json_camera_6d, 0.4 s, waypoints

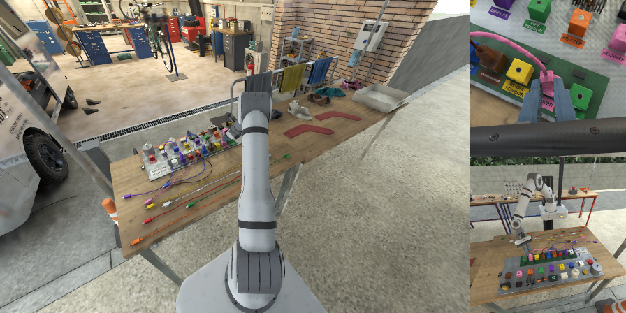R -57 -110 1038, -53 35 77, 49 -61 62, 13. Base. Camera 708, 0 -72 -70
{"arm": {"position": [-0.057, -0.110, 1.038], "rotation": [-0.690, -0.707, -0.153, 0.492, -0.613, 0.618], "gripper": 0.013}, "base": [0.000, 0.000, 0.000]}

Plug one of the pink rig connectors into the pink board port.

{"arm": {"position": [-0.057, -0.093, 1.053], "rotation": [-0.693, -0.706, -0.147, 0.493, -0.612, 0.619], "gripper": 0.000}, "base": [0.000, 0.000, 0.000]}
